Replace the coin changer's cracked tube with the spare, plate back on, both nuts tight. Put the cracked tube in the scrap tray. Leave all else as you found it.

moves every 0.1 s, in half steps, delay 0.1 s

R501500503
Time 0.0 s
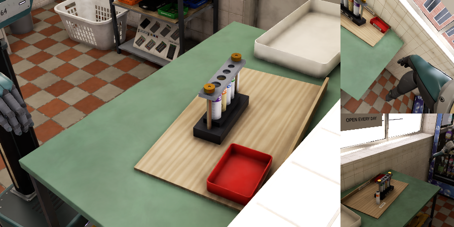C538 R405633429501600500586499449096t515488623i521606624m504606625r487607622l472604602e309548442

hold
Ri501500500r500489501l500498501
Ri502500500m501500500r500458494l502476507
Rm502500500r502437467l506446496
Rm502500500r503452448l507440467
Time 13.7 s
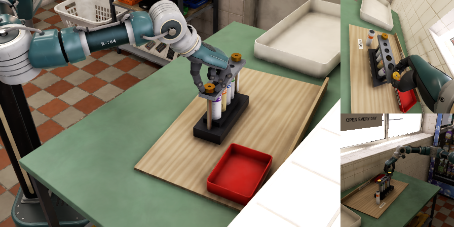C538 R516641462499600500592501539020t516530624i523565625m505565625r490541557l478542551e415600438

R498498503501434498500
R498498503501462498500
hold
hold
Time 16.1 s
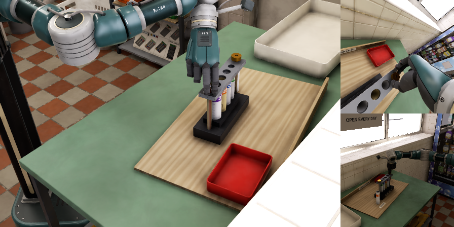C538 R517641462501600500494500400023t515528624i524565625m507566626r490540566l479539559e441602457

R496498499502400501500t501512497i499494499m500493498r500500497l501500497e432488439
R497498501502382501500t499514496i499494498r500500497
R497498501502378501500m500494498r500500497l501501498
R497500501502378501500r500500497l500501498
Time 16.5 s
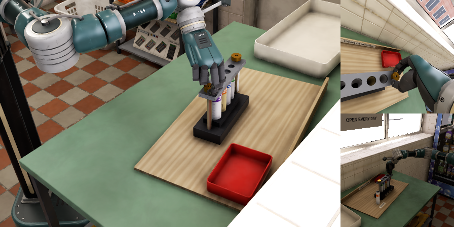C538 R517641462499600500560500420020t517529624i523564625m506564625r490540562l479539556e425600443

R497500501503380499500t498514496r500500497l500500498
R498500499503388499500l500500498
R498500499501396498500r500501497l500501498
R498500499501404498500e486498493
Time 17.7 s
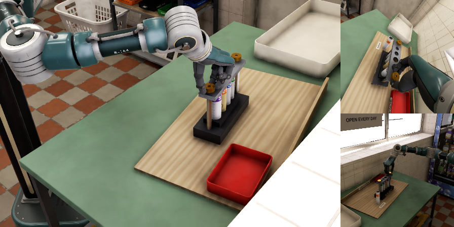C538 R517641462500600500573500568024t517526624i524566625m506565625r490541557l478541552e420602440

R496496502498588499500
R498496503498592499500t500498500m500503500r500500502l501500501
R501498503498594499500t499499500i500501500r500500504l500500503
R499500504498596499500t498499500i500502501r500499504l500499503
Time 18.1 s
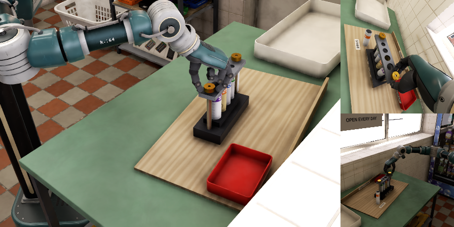C538 R516641462500600500598500518029t517524624i524568625m506569625r490540557l478541553e414599437

R498498503498604499500r500500505e534514518
R499498502498614499500t499499500r500500504l500500502
R499498502498620499500r500501503l501500502
R499498502498622499500t500503500i500496500m500497500r500500503l501499504e583504552
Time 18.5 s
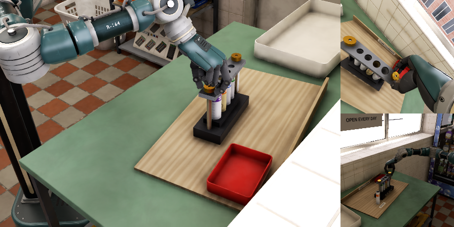C538 R517641462500600500581500441032t515523624i524570626m506570625r490540564l478540556e423602442

R498496503497622501500t500505500i500494500m500495500
R498496503497616501500i500494500
R497498505499598502500t499500500i500499500m501500500e573500564
R494500501499570502500t500504499i499498499m500499499r500500499l500500499
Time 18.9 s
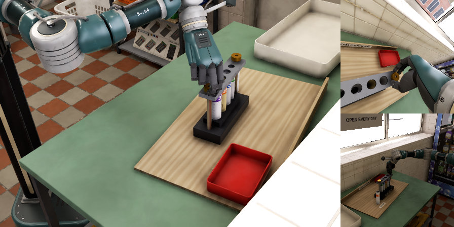C538 R517641462501600500522500403024t515526624i524565626m506566625r490540566l479539560e436602451

R494498501499514502500t501510497i499495498m500496498r500500497l500500498
R494498501502460501500t501511497l501500497
R496498499502416501500t501507498i500496499r500500497
R497498501502392501500t500508498m500496499r500500497l501501497e423492435
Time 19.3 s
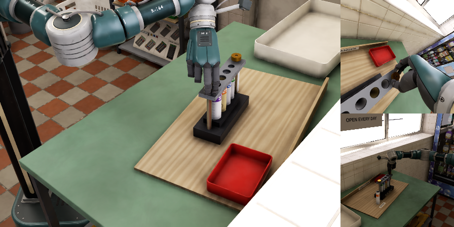C538 R517641462500600500513500401021t516529624i524564625m506566624r490540564l479539557e436602451

R497498501502380501500t499511498i499495499r500500497
R497500501502378501500t499513497i499494499m500496499r500500497l500500498
R497500501503380499500t499514496i499493498m500495498r500500497l500500498
R497500501503382499500l500500498
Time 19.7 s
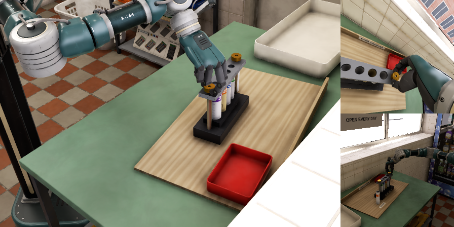C538 R517641462499600500574501433021t516529624i524564625m506565624r491540560l479540555e424600442

R497500501501392498500t499516495i499491497m500493498r500501498l500501498e453494476
R500500500501400498500
R500500500503404499500r499501498l500501499
R500500500503406499500
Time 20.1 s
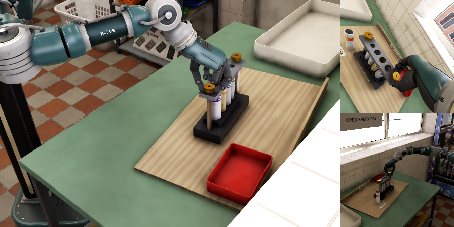C538 R517641462499600500600501509020t515529624i524563625m507565624r491541558l479540552e414600437

R500500500503406499500
R499500502501414498500i498492498r500502499l500501499
R499500502503424499500
R499500502503450499500e537502520
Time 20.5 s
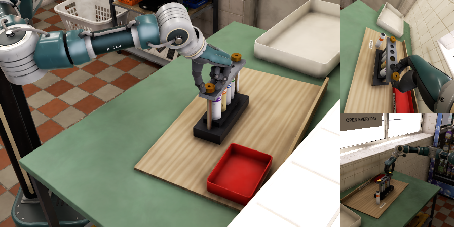C538 R517641462500600499577500564020t515529624i524563625m507565625r490542556l478541551e420602440

hold
hold
hold
R499500502498502499500t500510498i499495499m500496499
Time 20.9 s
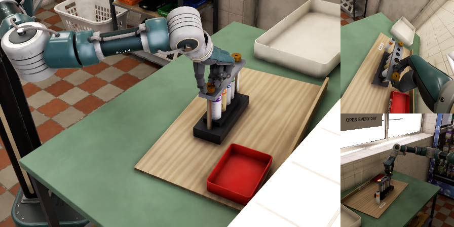C538 R517641462500600500566500575020t515529624i524563625m507565625r490543556l478542551e422601441

R499500502498506499500t500502500i500499500m500499500
R499500502500526500500t500499500i500501500m500501500
R499500502500550500500t500499500i500502500m500502500
R499500502498574499500t500499500i500502500m500502500
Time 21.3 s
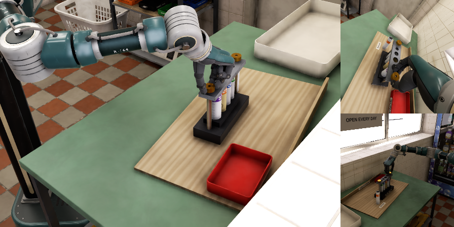C538 R517641462500600500574500567023t515527624i524565625m507566625r490543556l478542551e421601441

R496498502498586499500t500498500i500503500m500503500
R498496503498592499500t500497500i500503500m500503500
R498496503500594500500i500503500r500500501l500500501
R499498504498594499500i500503500r500500503l500498504
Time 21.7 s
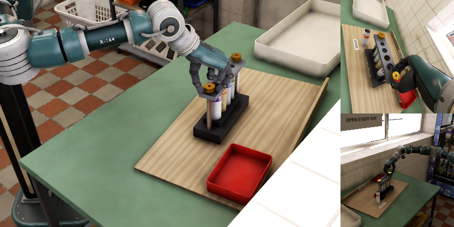C538 R517641462500600500599500515029t515524624i524568625m507569625r490543556l478542551e414600437

R499498502498600499500m500501500r500499503l500499503
R499498502498610499500r500498506l501498505
R499498502498618499500r500499504l500500503
R499498504498620499500t500501500i500499500r500499506l501499505
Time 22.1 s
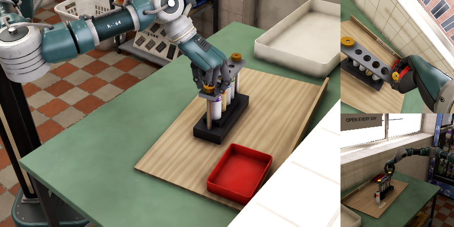C538 R517641462500600500579500439032t515523624i524571625m507570625r490541562l478540556e422601441

R498498503497622501500t500505500i500495500m499496500e588504560
R496498502499622502500i500495500
R496496502499606502500t500504500i500495500m500496500
R496498502499584502500t500501500i500499500m500501500
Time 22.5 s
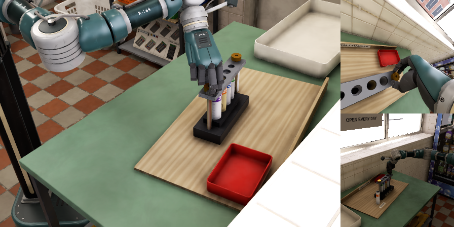C538 R517641462501600501519500402025t515527624i524566625m506567625r490540566l479539560e434601450

R496498502499534502500t501505499i499498500m500499500r500500499l500500499e524500525
R496500502499480502500t502512497i499495499m500496499r500500497l500500498
R496498499500430500500t502514496i499493498m500494498l501500497
R496500499502400501500t501513496r500500497e429492437
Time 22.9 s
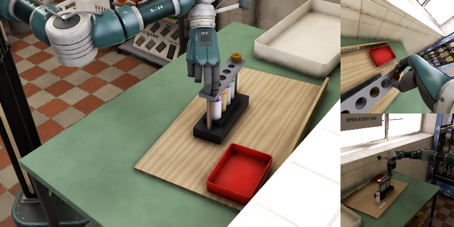C538 R517641462500600500507500400021t516529624i523565626m506566625r490540564l479539558e440602455

R497500501502382501500t500515496i499493498m500495498r500500497l501501497
R497498501502378501500r500500497
R498500499502378501500t499515496i499493498r500500497l500500498
R500500500503382499500r500500497l500500498
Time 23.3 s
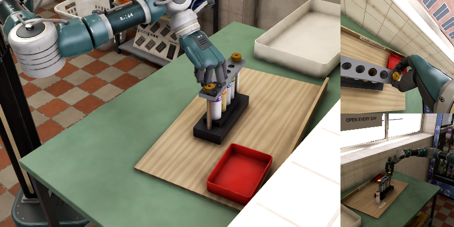C538 R517641462499600500575501434020t517529624i524564625m506565624r490540560l479540555e425600443

R500500500501388498500t498514495l500500498e447492472
R500500500501396498500
R500500500503402499500r500501498l500501498
R500500500503406499500
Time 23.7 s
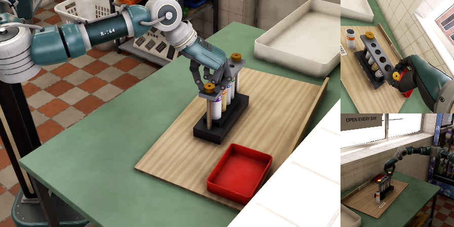C538 R516641462499600499600501503020t516529624i524564625m506565624r490540558l479540553e414599437

R499498502503406499500
R499498502503410499500t499508498i499496499m500498499
R499498502503420499500t500501500i500499500m500499500r500500501l500500501
R499498502501450498500t500499500i500501500m500501500
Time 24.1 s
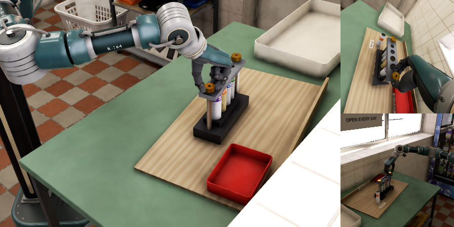C538 R517641462499600500576501565021t517528624i524565625m506565624r491541557l478541551e420602440

R499498502501502498500t500499500i500502500m500502500
R498498503500550500500t499499500i500502500m500503500e472490484
R496498502498578499500t499498500i500503500m500503500
R498498503498588499500
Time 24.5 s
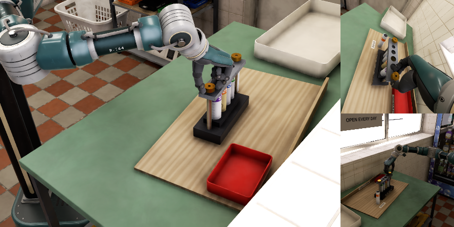C538 R517641462499600500588501547027t516526624i524567625m506568624r491541558l478541552e416600438

R498498503498592499500i500503500r500499501l500499501
R501498503498594499500t500499500m500502501r500500502
R499498502498598499500t499499500i500502500r499501504l501498503
R498498503498604499500t499499500r499500504l501499505
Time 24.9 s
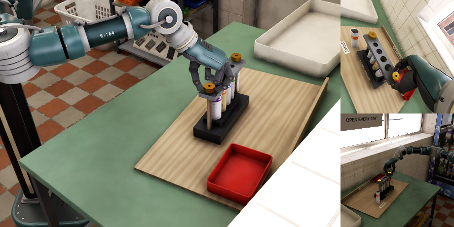C538 R517641462499600500599501485031t516524624i524570625m506570625r490541560l478539554e415599437

R499498502498612499500
R499498502498618499500t500499500m500501500r500500502
R499498502498622499500t500503500i500497500m500497500r500500504l500500502
R498498503497622501500t500504500i500495500m500495500l500500502e590502564
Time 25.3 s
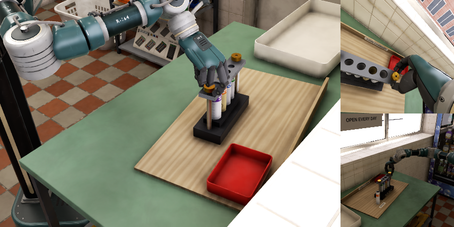C538 R517641462501600501559500419031t515524624i524570625m506570625r490541564l479539558e427601444

R498498503497618501500i500495500
R496496502499600502500t500504500i500495500m500496500
R495498504499570502500t500502500i500499500m500499500r500500499
R494498501501514503500t501508498i499498499m500497498r500500498l501501498
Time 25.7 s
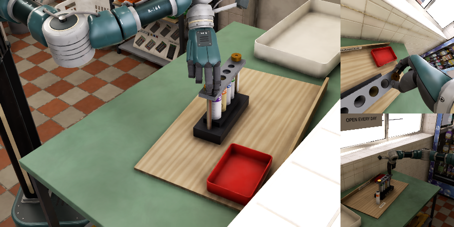C538 R517641462501600500496500400023t515527624i524565626m506566626r490541566l478539560e441602456

R496500502501460503500t501513496i499495498m500494497r500500497e478490476
R494498501502416501500r500500497l501500497
R496498499500392500500t500514496i499493498m500492498r500500497l501500497
R497498501502380501500t500514496i499492498r500500497
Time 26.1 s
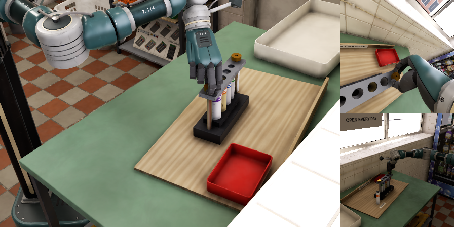C538 R517641462500600500531500405021t516529624i524564625m506565624r490541563l479539557e436601451

R497500501502378501500t499515496r500500497l500500498
R497500501503378499500i499493498r500500497l500500498e419490452
R497500501503382499500l500500498
R497500501503392499500t498515496r500501497l500501498
